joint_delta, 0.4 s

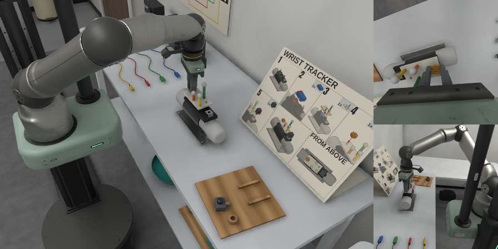R joints -28 53 78 108 -57 70 -134, 124 476 138, 0 0 -100, -98 19 0, 23. Torso joints 472. Base. Camera 902 42 776, -65 35 -68, 47 88 0

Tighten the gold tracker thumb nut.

R491478477499522481612477 B500500500
